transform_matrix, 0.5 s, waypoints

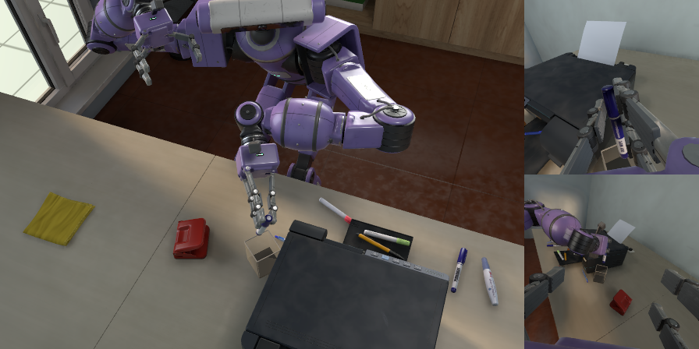R 448 -117 380, 61 74 -27, 78 -62 4, 128. L 697 232 239, 80 48 -35, 57 -81 17, 18. Camera 1275 546 1211, -55 -30 -78, -40 91 -7
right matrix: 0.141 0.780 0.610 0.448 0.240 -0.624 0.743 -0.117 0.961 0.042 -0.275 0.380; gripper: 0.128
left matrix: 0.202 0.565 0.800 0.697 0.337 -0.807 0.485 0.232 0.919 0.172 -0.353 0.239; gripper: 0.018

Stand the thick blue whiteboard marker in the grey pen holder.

right matrix: 0.140 0.780 0.609 0.448 0.239 -0.624 0.744 -0.117 0.961 0.042 -0.274 0.380
left matrix: 0.204 0.552 0.809 0.696 0.287 -0.823 0.489 0.228 0.936 0.132 -0.327 0.171; gripper: 0.001
